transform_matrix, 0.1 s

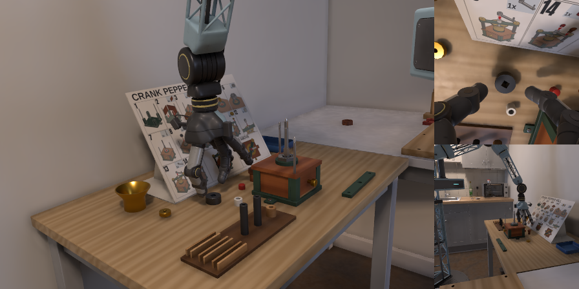R 550 494 875, 3 -2 -100, 81 -59 4, 56, tips 0 -41 176, 30 125 157, 0 39 178, -30 124 157. Base. Camera -302 478 1212, 96 0 -28, -2 -100 -6
matrix: 0.590 0.807 0.035 0.550 0.807 -0.590 -0.025 0.494 0.000 0.043 -0.999 0.875; gripper: 0.056; thumb: 0.000 -0.041 0.176; index: 0.030 0.125 0.157; middle: 0.000 0.039 0.178; ring: -0.030 0.124 0.157
base: 0.000 0.000 0.000

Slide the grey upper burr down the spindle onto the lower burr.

matrix: 0.583 0.812 0.030 0.549 0.812 -0.583 -0.017 0.494 0.003 0.035 -0.999 0.870; gripper: 0.053; thumb: 0.000 -0.038 0.176; middle: 0.000 0.036 0.178
